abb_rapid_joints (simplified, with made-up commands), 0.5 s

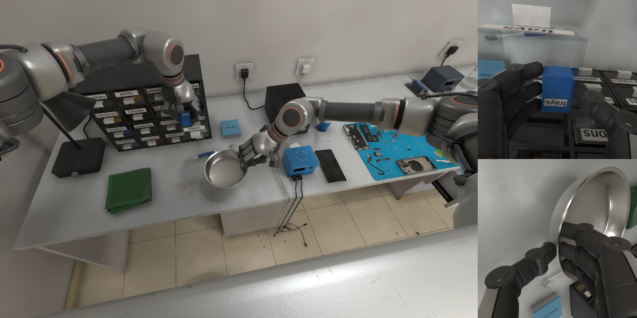R joints 70 47 -96 97 -81 48 130, 499 -110 128, 0 54 -84, 0 84 54, 0, tips 0 -9 144, 23 9 146, 0 6 146, -23 11 147. L joints 92 12 -108 54 -79 75 131, 677 73 204, 5 0 -100, -1 100 0, 31, tips 0 25 145, 23 -23 147, 0 -23 147, -23 -23 147. Torso joints 736. Camera 121 -13 706, 57 -10 -82, -18 -98 0
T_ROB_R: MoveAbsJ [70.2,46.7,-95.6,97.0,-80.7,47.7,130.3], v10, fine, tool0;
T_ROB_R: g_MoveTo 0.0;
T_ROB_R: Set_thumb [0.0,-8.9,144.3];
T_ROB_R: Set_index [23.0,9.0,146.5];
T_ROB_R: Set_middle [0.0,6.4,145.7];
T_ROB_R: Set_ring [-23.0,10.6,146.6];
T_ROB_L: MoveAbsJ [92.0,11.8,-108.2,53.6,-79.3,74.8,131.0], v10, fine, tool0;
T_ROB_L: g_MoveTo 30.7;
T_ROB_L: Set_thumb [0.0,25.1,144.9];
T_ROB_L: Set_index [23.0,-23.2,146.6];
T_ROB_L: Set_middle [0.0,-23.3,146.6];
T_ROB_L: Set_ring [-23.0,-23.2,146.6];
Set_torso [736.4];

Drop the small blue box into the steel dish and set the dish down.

T_ROB_R: MoveAbsJ [70.1,46.7,-95.6,97.0,-80.7,47.5,130.2], v10, fine, tool0;
T_ROB_R: Set_thumb [0.0,16.0,129.7];
T_ROB_R: Set_index [23.0,-6.1,139.5];
T_ROB_R: Set_middle [0.0,-5.7,139.9];
T_ROB_R: Set_ring [-23.0,-9.2,136.8];
T_ROB_L: MoveAbsJ [96.3,14.9,-109.1,62.6,-78.0,75.6,136.1], v100, fine, tool0;
T_ROB_L: g_MoveTo 26.1;
T_ROB_L: Set_thumb [0.0,22.3,144.1];
T_ROB_L: Set_index [23.0,-20.8,146.0];
T_ROB_L: Set_middle [0.0,-20.9,146.0];
T_ROB_L: Set_ring [-23.0,-22.2,146.5];
Set_torso [737.6];
